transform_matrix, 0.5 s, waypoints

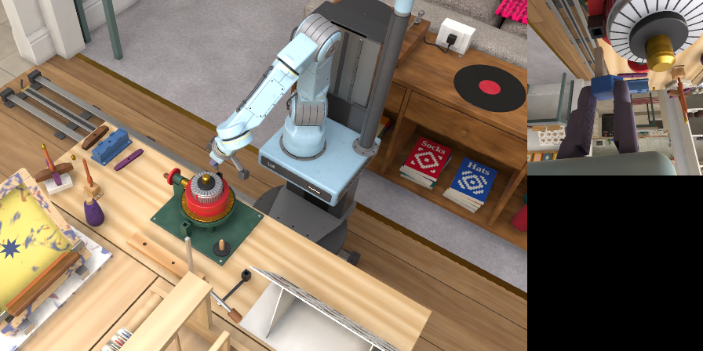R 451 -79 215, -2 -42 -91, 99 9 -6, 19. Base. Camera 1235 607 1423, -53 -35 -77, -59 81 4
matrix: -0.106 0.994 -0.022 0.451 0.902 0.087 -0.423 -0.079 -0.419 -0.065 -0.906 0.215; gripper: 0.019
base: 0.000 0.000 0.000

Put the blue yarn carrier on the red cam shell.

matrix: -0.027 1.000 0.008 0.449 0.907 0.028 -0.419 -0.075 -0.419 -0.005 -0.908 0.210; gripper: 0.000
